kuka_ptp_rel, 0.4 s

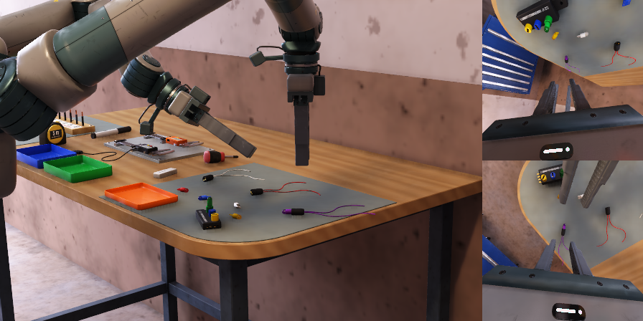R joints -42 135 31 101 119 -66 82, 587 -386 962, 0 -1 -100, 76 65 0, 36. L joints 106 -2 -107 112 -145 46 -73, 523 -298 974, 43 -71 -55, 73 64 -25, 36. Torso joints 614. Camera -520 -1438 1333, 65 72 -24, 74 -67 -3

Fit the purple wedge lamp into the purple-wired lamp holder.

END
